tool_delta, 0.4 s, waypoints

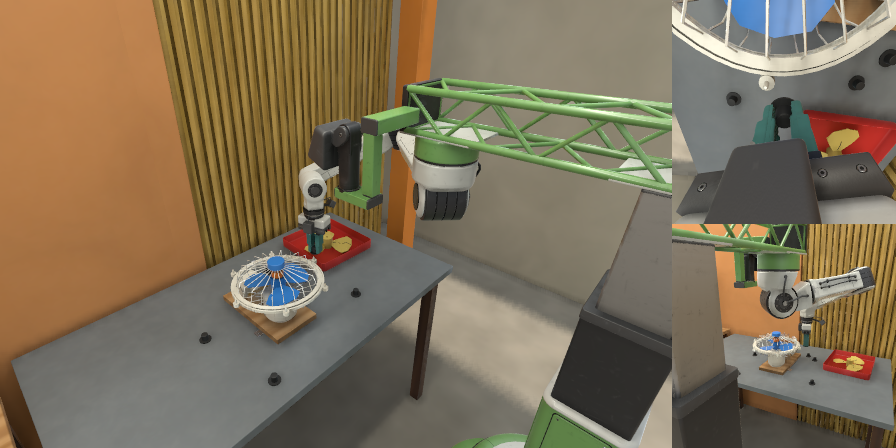R -75 692 1106, 0 100 0, -89 0 46, 18. Base. Camera 873, 0 48 88, 100 1 0

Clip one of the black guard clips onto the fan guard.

R533488476500500504482 B500500500
